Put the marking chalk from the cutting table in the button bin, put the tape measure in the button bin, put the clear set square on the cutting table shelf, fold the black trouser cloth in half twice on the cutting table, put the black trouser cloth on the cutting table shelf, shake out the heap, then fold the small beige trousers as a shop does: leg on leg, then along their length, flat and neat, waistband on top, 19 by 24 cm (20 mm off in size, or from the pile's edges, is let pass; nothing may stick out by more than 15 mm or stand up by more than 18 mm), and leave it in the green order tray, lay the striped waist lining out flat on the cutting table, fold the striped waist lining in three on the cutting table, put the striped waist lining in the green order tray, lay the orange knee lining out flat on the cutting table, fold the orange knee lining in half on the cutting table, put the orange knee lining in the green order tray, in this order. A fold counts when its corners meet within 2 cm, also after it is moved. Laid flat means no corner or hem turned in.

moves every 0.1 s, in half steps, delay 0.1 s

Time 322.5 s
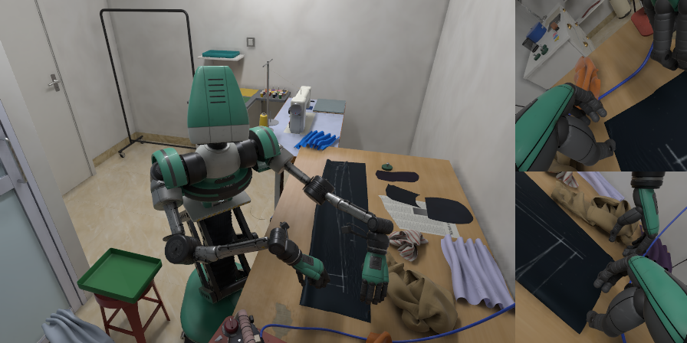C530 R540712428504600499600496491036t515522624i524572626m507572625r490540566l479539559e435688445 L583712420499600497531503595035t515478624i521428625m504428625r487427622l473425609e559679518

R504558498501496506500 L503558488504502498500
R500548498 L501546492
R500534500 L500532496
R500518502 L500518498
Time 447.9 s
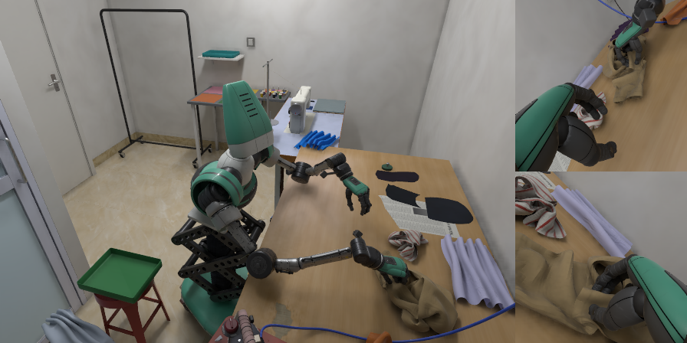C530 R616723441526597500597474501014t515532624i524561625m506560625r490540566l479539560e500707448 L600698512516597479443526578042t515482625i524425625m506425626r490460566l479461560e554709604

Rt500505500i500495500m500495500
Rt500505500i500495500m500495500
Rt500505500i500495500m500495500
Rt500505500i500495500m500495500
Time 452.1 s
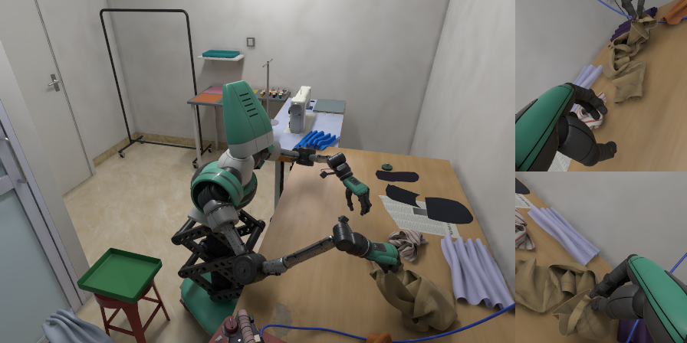C530 R599694427533594499594467499000t514540626i523551626m507552627r490543556l478542551e491702437 L599698512516597480443526578042t515482625i524425625m506425626r490460566l479461560e560692616

hold
hold
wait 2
L501506490496506498500t500495499i500504500m500505499
L506514477492510497500
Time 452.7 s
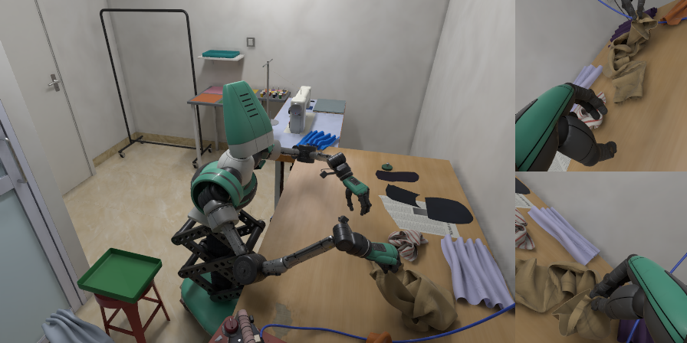C530 R600694427533594499594467499000t514540626i523551626m507552627r490543556l478542551e491702437 L599698512516597479443526578042t515482625i524425625m506425626r490460566l479461560e560689618

L508524465487514495500t500495500i500504500
L509530455485518492500t500497500i500501500m500501500r500500499
L511532451483520490500t501488498i499505499m500505499r500500497l500500498
L513532450483520492500t500499500i500501500m500501500r499500500l500500499
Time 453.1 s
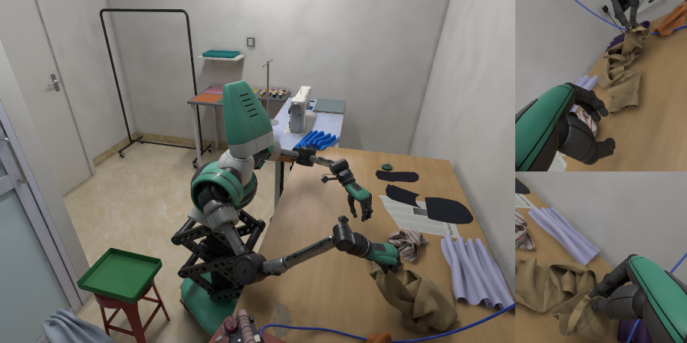C530 R600694427533594499594467499000t514540626i523551626m507552627r490543556l478542551e491702437 L601702506516595472450532580033t515477624i524429625m506429625r490460566l479461560e560693616

L511532451483522492500t501492498i500505499m500504499r500500499l500500498
L511532449481522490500t500506501i501499501m500498501r500500501l500500501
L513534450481520490500t500505501r500500501
L513534450483518492500i500498501
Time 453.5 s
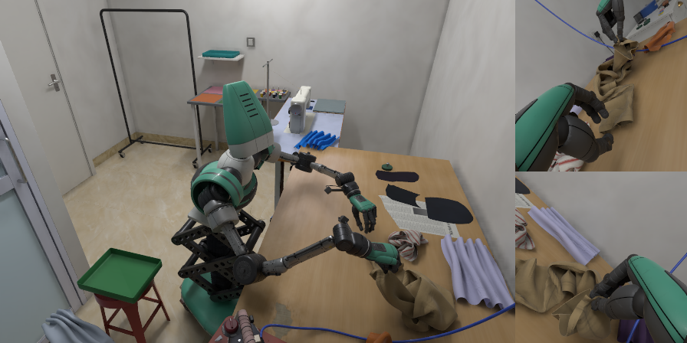C530 R600694427533594499594467499000t514540626i523551626m507552627r490543556l478542551e491702437 L604710493516588456468547582022t516470623i524432625m506432624r490460565l479461558e559698610

L512540457e500512464
L510546463496504498500e498510466
L507540471
L504528481
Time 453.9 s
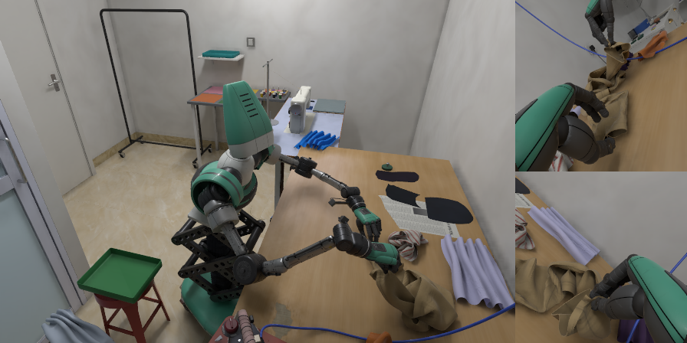C530 R600694427533594499594467499000t514540626i523551626m507552627r490543556l478542551e491702437 L606718483515584448477554581031t515476624i524430626m506430625r490460566l478461560e559701603

L501514492
hold
hold
L500498500
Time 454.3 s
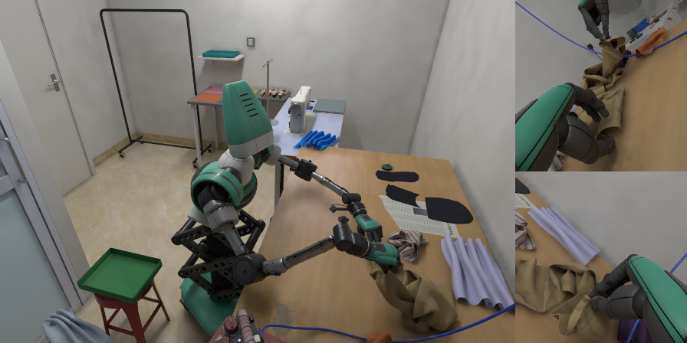C530 R600694427533594499594467499000t514540626i523551626m507552627r490543556l478542551e491702437 L607722480515584448477554581031t515476624i524430626m506430625r490460566l478461560e558703600

hold
L504500498
L505502493
L509502489
L509502487
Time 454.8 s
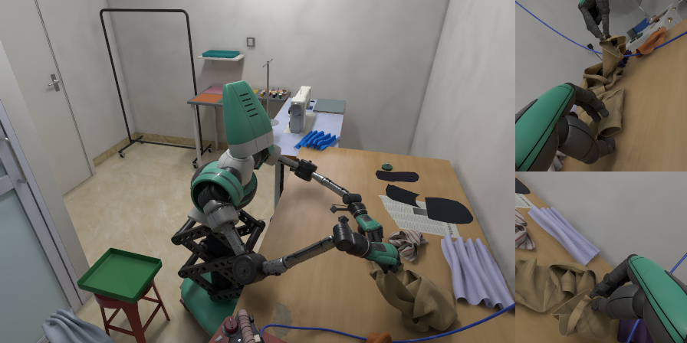C530 R600694427533594499594467499000t514540626i523551626m507552627r490543556l478542551e491702437 L608723480515584448477554581031t515476624i524430626m506430625r490460566l478461560e558703599

L506500481
L504500479
L504500479
L504500479
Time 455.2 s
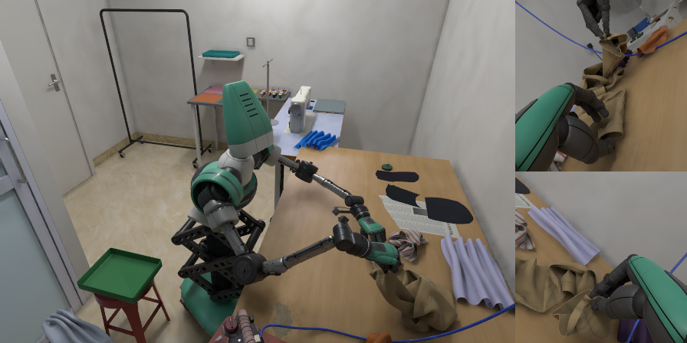C530 R600694427533594499594467499000t514540626i523551626m507552627r490543556l478542551e491702437 L609723476515584448477554581031t515476624i524430626m506430625r490460566l478461560e558702594

L502498478
L502498480
L502498484
L503500490
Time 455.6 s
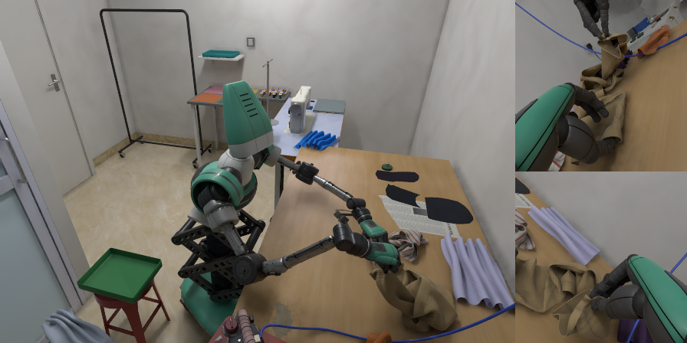C530 R600694427533594499594467499000t514540626i523551626m507552627r490543556l478542551e491702437 L610723471515584448477554581031t515476624i524430626m506430625r490460566l478461560e558702589

hold
L500500498
hold
hold
L498500502t500496500i500504500m500503500
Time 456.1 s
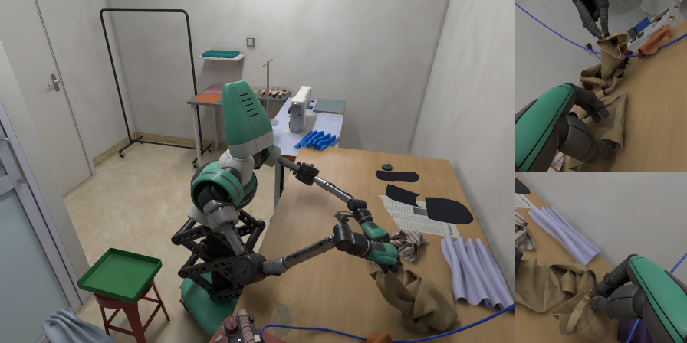C530 R600694427533594499594467499000t514540626i523551626m507552627r490543556l478542551e491702437 L610723470515584448477554581031t515476624i524430626m506430625r490460566l478461560e558701588

L497502506t500494500i500506500m500505500
L497502508t500494500i500506500m500505500
L497502508t500495500i500506500m500505500
L497502506t500496500i500506500m500505500
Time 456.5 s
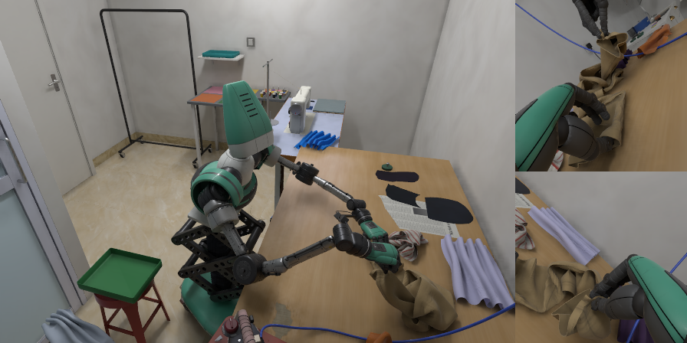C530 R600694427533594499594467499000t514540626i523551626m507552627r490543556l478542551e491702437 L610724471515584448477554581020t515471624i524436626m506435625r490460566l478461560e558702589

L497504506t500496500i500506500m500505500
L499502506t500495500i500506500m500505500
L499502508t500495500i500506500m500505500
L497502508t500495500i500507500m500505500
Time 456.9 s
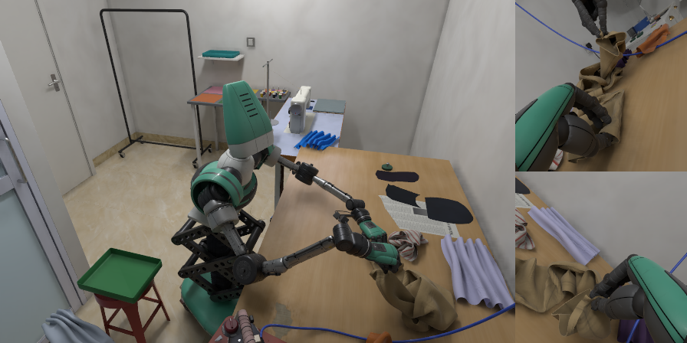C530 R600694427533594499594467499000t514540626i523551626m507552627r490543556l478542551e491702437 L609724472515584448477554581008t515466625i524443626m506441625r490460566l478461560e558702590

L497502506t500495500i500507499m500505500
Lt500495500i500507498m500506500
Lt500495500m500506500
Lt500493500i499504499m500506500
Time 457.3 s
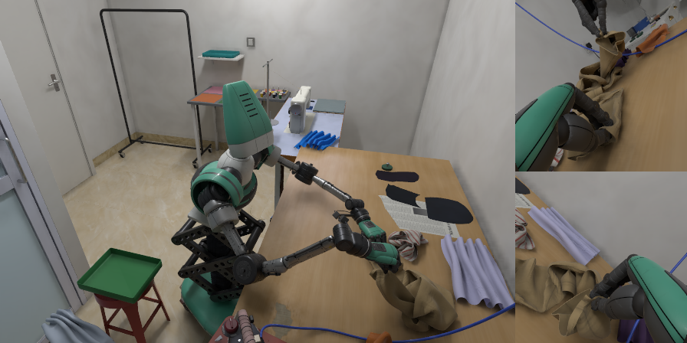C530 R600694427533594499594467499000t514540626i523551626m507552627r490543556l478542551e491702437 L609725473515584448477555581000t515462625i525450625m507447626r490460566l478461560e558703592

Lt500492499m500506499
Lt500494499i499501500m499503499
Lt501483494i497508497m498510495r500500498l500500499
Lt503471487i495513494m498515491r500500497l501500497
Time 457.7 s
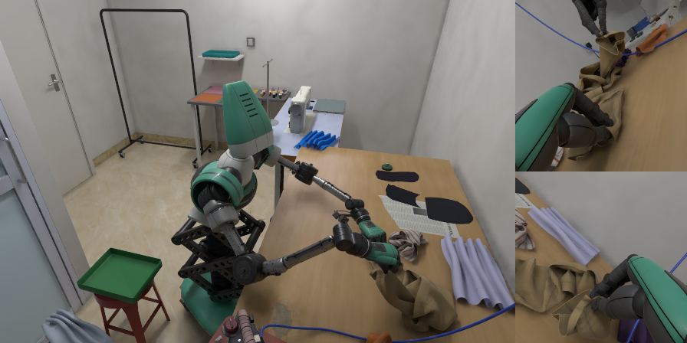C530 R600694427533594499594467499000t514540626i523551626m507552627r490543556l478542551e491702437 L609725473515584448477554581000t515461626i525450626m507449627r490460566l478461560e558703592

Lt504464482i494517492m498519488
Lm499518489r500500497
Lr500500497l501500498
Lt505466483l501500498
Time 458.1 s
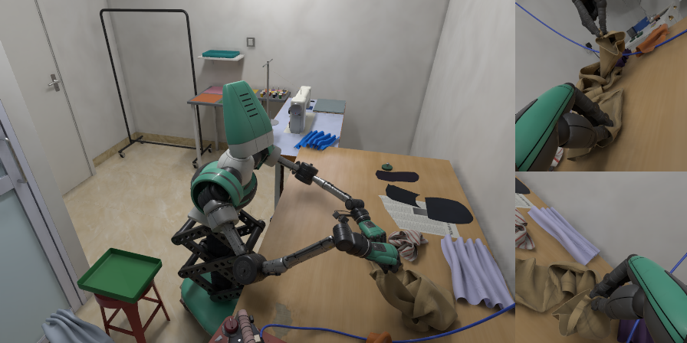C530 R600694427533594499594467499000t514540626i523551626m507552627r490543556l478542551e491702437 L609725473515584448477554581000t514459625i524452625m506450627r490460562l479461556e558703592

L498496502r500500497l500500498
L497488508l500500498
L496476517r500499497l500500498
L495462525l500499498
L493454529500498500500r500499498l500499498
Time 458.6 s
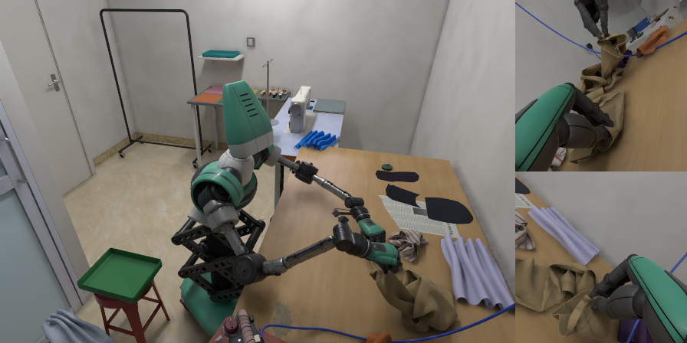C530 R600694427533594499594467499000t514540626i523551626m507552627r490543556l478542551e491702437 L609723474515584448477554581000t514459625i524452625m506450627r490460560l479461554e558702594

L491452529502494500500r500499498
L487452530504490502500l500499499e508482535
L483452530504488502500r499499499l500499499e506482536
L483456532504486502500r499499499
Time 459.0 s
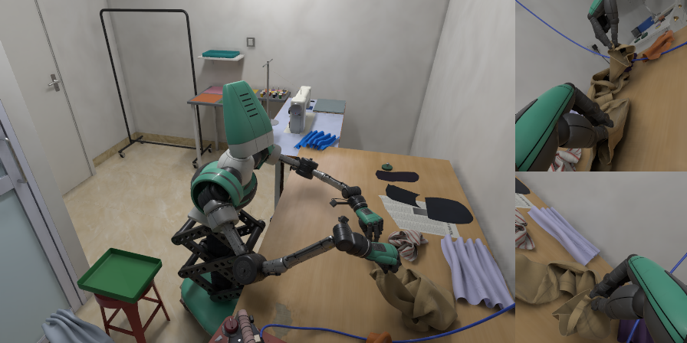C530 R600694427533594499594467499000t514540626i523551626m507552627r490543556l478542551e491702437 L607713481517585450473553580000t514459625i524452625m506450627r490459557l478459552e560699601

L483454532504486502500r499498499
L483460528504488502500
L486466522502490502500
L492478515502492502500
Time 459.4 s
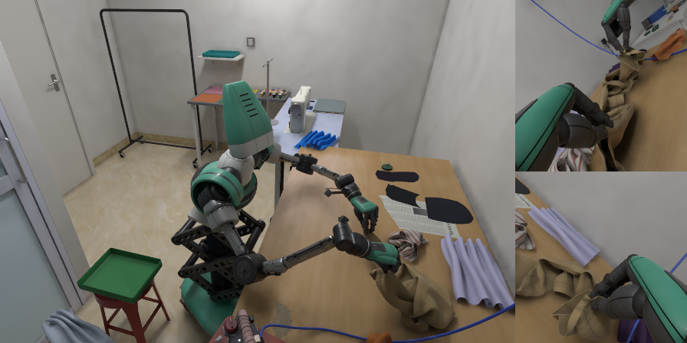C530 R599694427533594499594467499000t514540626i523551626m507552627r490543556l478542551e491702437 L603704488521586454465551579000t514459625i524452625m506450627r490457556l478459551e560697607

hold
L498496502i494515493
hold
hold
hold
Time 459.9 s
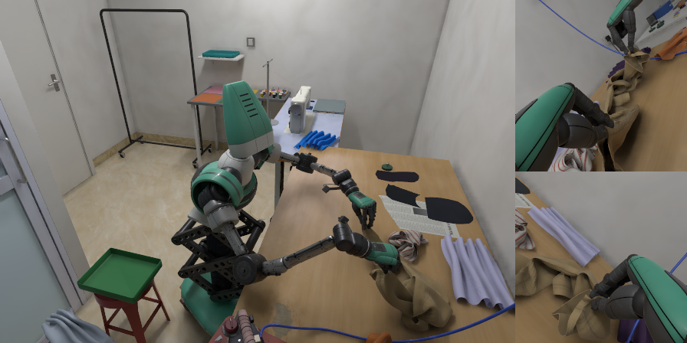C530 R600694427533594499594467499000t514540626i523551626m507552627r490543556l478542551e491702437 L602701490522587455462550578000t515459625i525452625m506450626r489457556l478459551e560697608

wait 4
R494482501500502496500 L500482502
R490462503499502494500 L502462502498496498500
R484440504501500490500 L504438504496494496500
R481424506501498488500 L504426504494492497500
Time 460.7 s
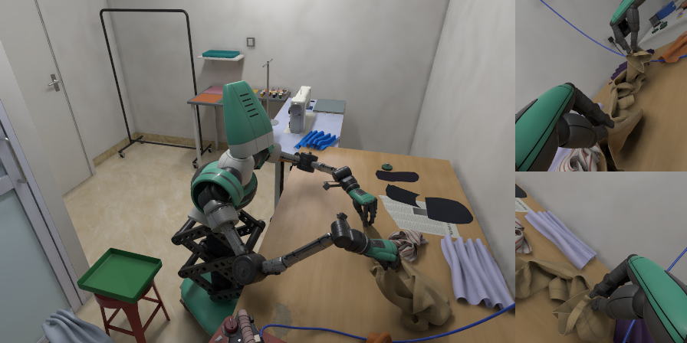C530 R599690427535593499593465498000t514540626i523551626m507552627r490543556l478542551e490701436 L603697490523586455461550577000t515459625i525452625m506450626r489457556l478459551e560696607

R479418506501500488500 L506418503494492497500
R479418506501500488500 L506418503496492496500e513466491
R479418506499500488500 L507416505496490496500
R479418508499500488500 L505416508494490497500
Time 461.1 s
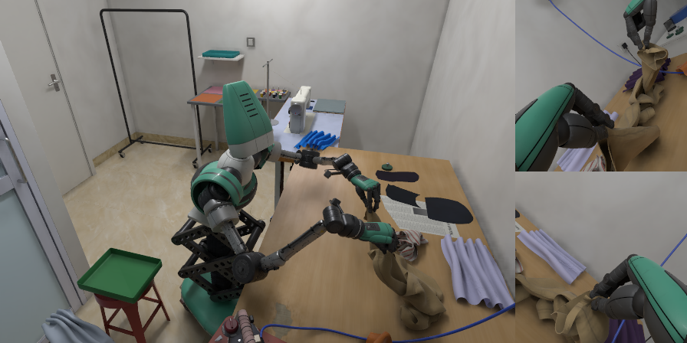C530 R595672428545589499589455498000t514540626i523551626m507552627r490543556l478542551e491698434 L605679491529584453457555572000t515459625i526452625m506450626r489457556l478459551e563690606

R477422514501500486500 L500420516493492495500
R476428521501502486500 L495422525491492495500
R474432525501502488500 L489424533491490495500
R473432527499502488500 L488424537491490493500
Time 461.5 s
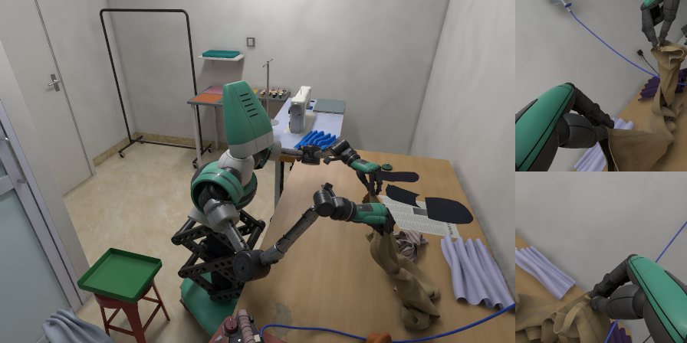C530 R591657431552585499585448498000t514540626i523551626m507552627r490543556l478542551e492694433 L605664494533581451455559567000t515459625i526452625m506450626r489457556l478459551e564685605

R473434527499502486500 L486424538491492491500e502474520
R473434527501502486500 L486426536491492493500e502472520
R473436527501502486500 L486424538491492493500
R473434527499502486500 L488424537491490493500
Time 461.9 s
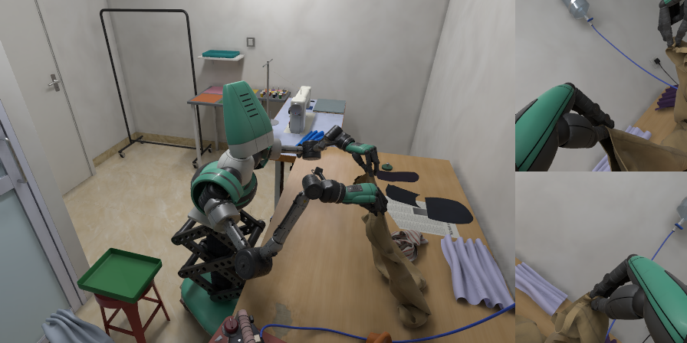C530 R586643437560580497580440497000t514540626i523551626m507552627r490543556l478542551e493691432 L602648501541575448454566559000t515459625i526452625m506450626r489457556l478459551e565679609

R475434527499502488500 L488426537491490493500
R475436527501502488500 L488428535491492493500
R478448522501502488500 L489440529493494495500
R484462516499502492500 L492456521496494496500
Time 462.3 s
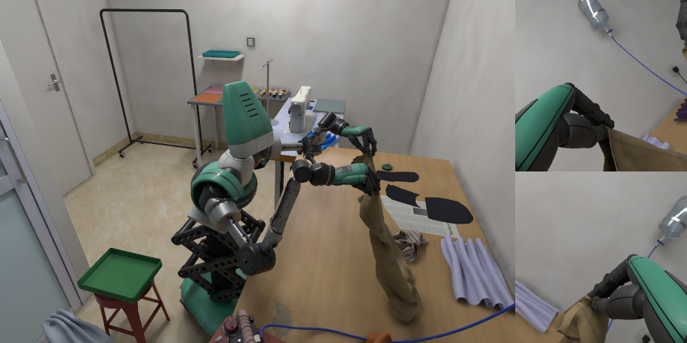C530 R580628443568573496573432496000t514540626i523551626m507552627r490543556l478542551e496686432 L600630510549569446454573551000t515459625i526452625m506451626r489457556l478459551e565674611

R493480507500502496500 L495476511
hold
hold
hold
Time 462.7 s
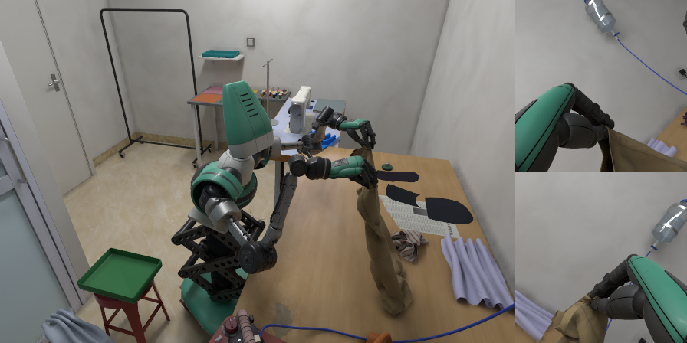C530 R579624444570571495571430495000t514540626i523551626m507552627r490543556l478542551e497684432 L599626512551567446454574549000t515459625i526452625m506451626r489457556l478459551e565672611

R498498502
hold
R498490502e496492498 L498492500500500498500
R496480500e492482499 L498482500e496490496
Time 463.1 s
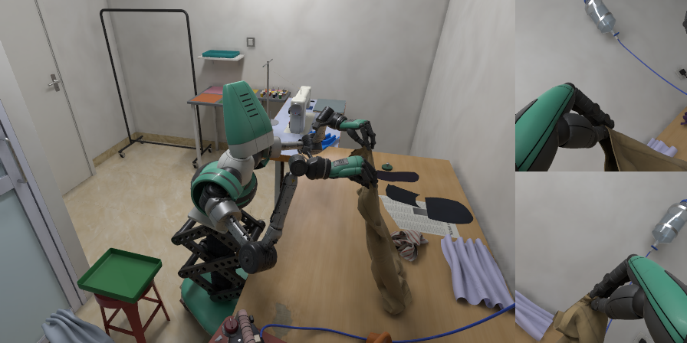C530 R579624445570571495571430495000t514540626i523551626m507552627r490543556l478542551e497684432 L599626512551567446454574549000t515459625i526452625m506451626r489457556l478459551e565672611

R494470501500500498500e488472501 L496470502e491484495
R494466503e486466505 L494464503e487476495
R496458502e485456508 L494456503498500498500e485466496
R498452500e487448507 L496452502e485460496
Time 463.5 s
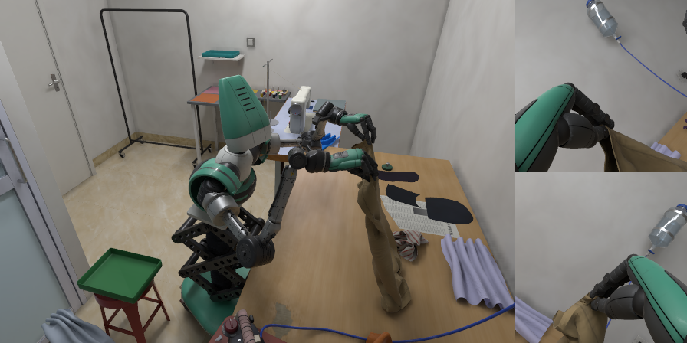C530 R578617445571570495570429495000t514540626i523551626m507552627r490543556l478542551e495678433 L599619512551567446455574549000t515459625i526452625m506451626r489457556l478459551e564668610

R498446500e491444507 L498446500e487456491
R498452500e491450507 L500452500e487458491
R500454500e491454507 L500456500e487460495
R500460500e489458507 L500462500e488462497
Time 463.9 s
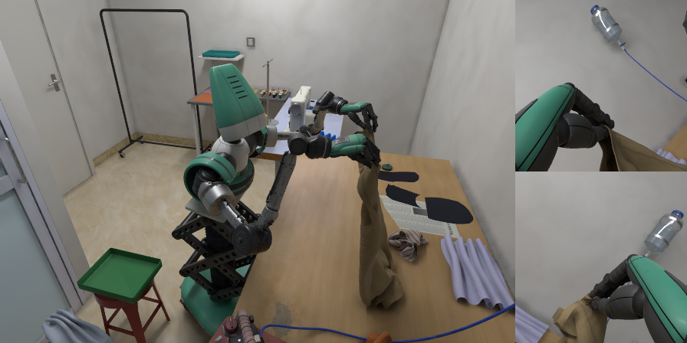C530 R578606445571570495570429495000t514540626i523551626m507552627r490543556l478542551e492667434 L598609512551566446455575549000t515459625i526452625m506451626r489457556l478459551e561659608

R500460502e489458507 L498460500e488460497
R498462502e489460507 L498462500e486462499
R498460500e489458507 L500458502e488460499
R500460500e489458507 L500460502e488460499
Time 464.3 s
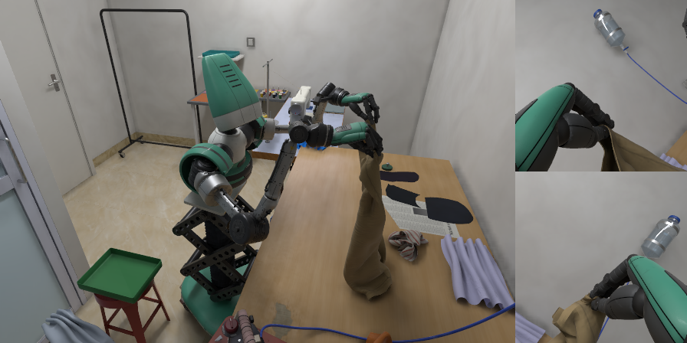C530 R578598445571570495570429495000t514540626i523551626m507552627r490543556l478542551e490657436 L598600512551566445455575549000t515459625i526452625m506451626r489457556l478459551e558650608

R500458500e491454507 L500458500e488458497
R500454500e491452507 L500456500e488456497
R500454500e490452505 L500454500e490454497
R500458500e492456505 L500458500e490458497
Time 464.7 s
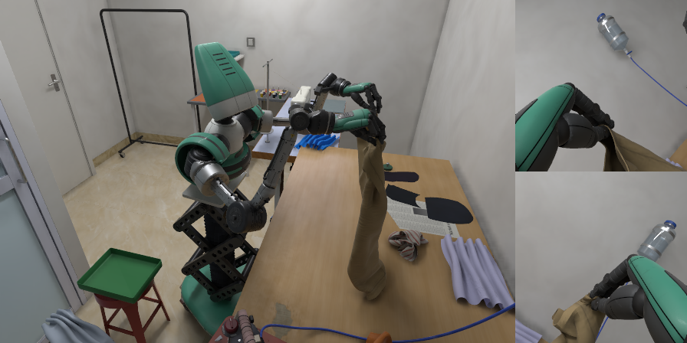C530 R578588445571570495570429495000t514540626i523551626m507552627r490543556l478542551e488647438 L598590512551566445455575549000t515459625i526452625m506451626r489457556l478459551e555641608

R500462500e492460505 L500464500e490462497
R500458500e492456505 L500458500e492460497
R500460500e494456505 L500458500e492460497
R500462500e494460505 L500462500e492462497
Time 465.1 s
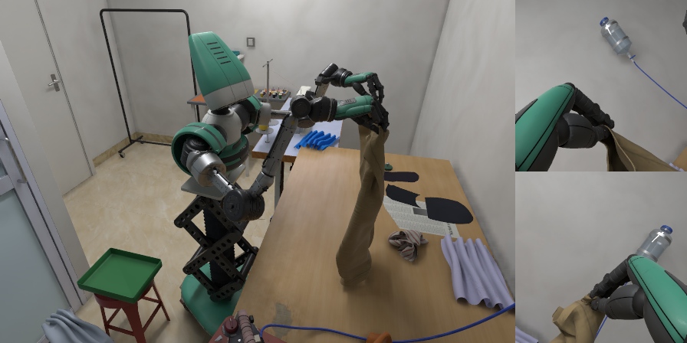C530 R578580445571571495570429495000t514540626i523551626m507552627r490543556l478542551e487638439 L599582512551566445455575549000t515459625i526452625m506451626r489457556l478459551e553632607

R500464500e494462505 L500464500e492464497
R500460500e494458505 L500462500e492462497
R500456500e496454504 L500458500500500502500e493458495
R500460500e496458504 L500460502e494460497
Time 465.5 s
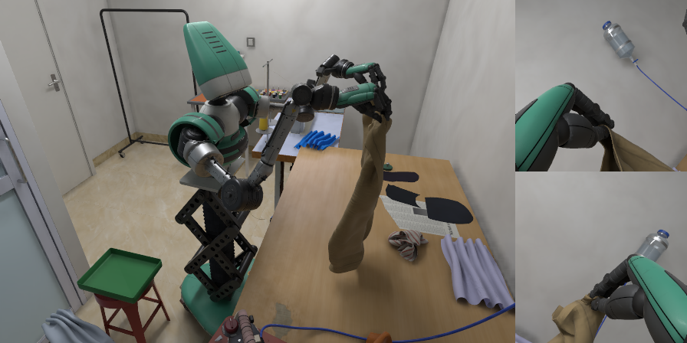C530 R578572445571571495570429495000t514540626i523551626m507552627r490543556l478542551e486629440 L599574512551566446455575549000t515459625i526452625m506451626r489457556l478459551e552625606

R500462500e496460504 L500462502e494462497
R500458500e496456504 L500458500e494460497
R500456500e496454502 L500458500e493460495
R500460500e496456502 L500460500e495462494
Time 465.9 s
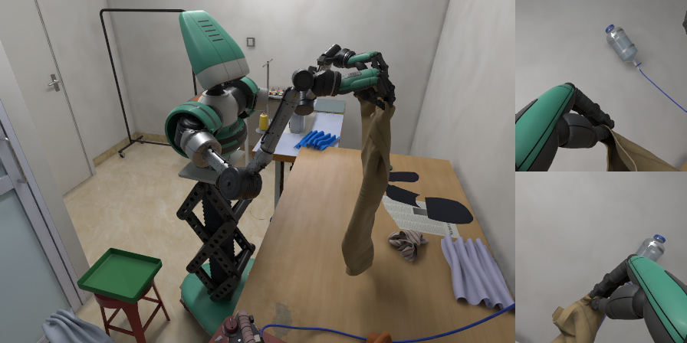C530 R579563445571571495570429495000t514540626i523551626m507552627r490543556l478542551e485620441 L599565512551567446454574549000t515459625i526452625m506451626r489457556l478459551e550616606

R500462500e496458502 L500462500e495464494
R500466500e496462502 L500466500e496466496
R500474500e494468501 L500474500e496474498
R500484500500500502500e496480500 L500482502e498484496
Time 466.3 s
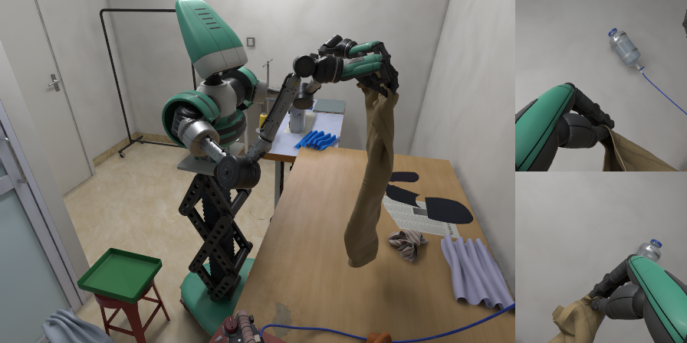C530 R579555445571571495570429495000t514540626i523551626m507552627r490543556l478542551e484611441 L599558512551567446454574549000t515459625i526452625m506451626r489457556l478459551e549608605

Le497498494
hold
hold
hold
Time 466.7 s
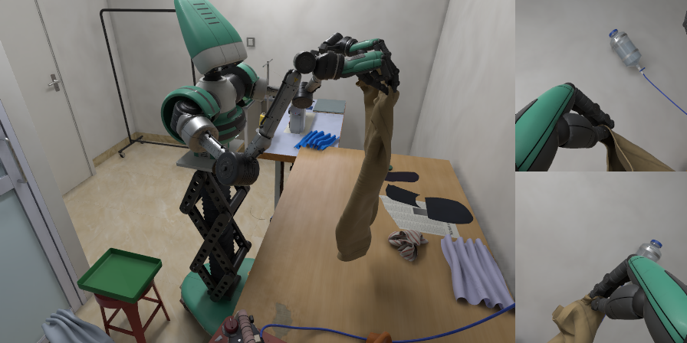C530 R579554444570571495571430495000t514540626i523551626m507552627r490543556l478542551e483608441 L599557512551567446454574549000t515459625i526452625m506451626r489457556l478459551e549607604

hold
R498494502 L498496500
hold
R493496511 L495494511502498502500
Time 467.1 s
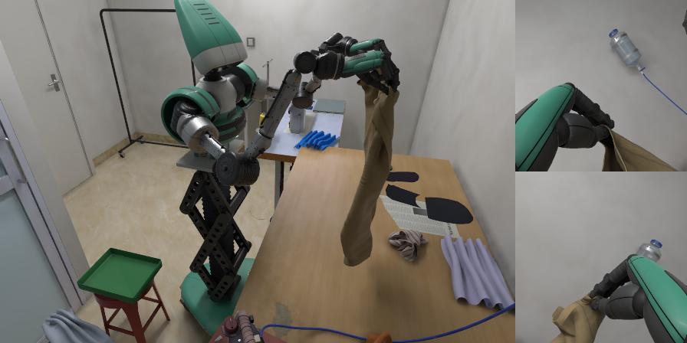C530 R579554444570571495571430495000t514540626i523551626m507552627r490543556l478542551e483608441 L599556512551567446454574549000t515459625i526452625m506451626r489457556l478459551e549607604

R486494524 L490492523502496502500
R480492536 L484488540502494502500
R475490549500500502500 L479486552502494504500
R472490555498500504500 L476484557504494504500
